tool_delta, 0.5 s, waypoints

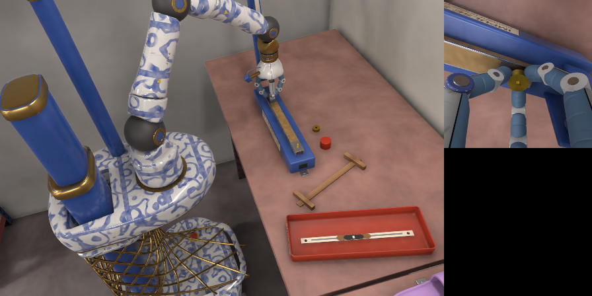R 56 803 1029, 0 100 0, -5 0 100, 18, tips 0 -16 146, 16 8 145, -14 9 144. Camera 1662, -10 71 70, 99 15 0

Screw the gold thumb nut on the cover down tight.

R500500500500500518486t500499500i499500500m501500500
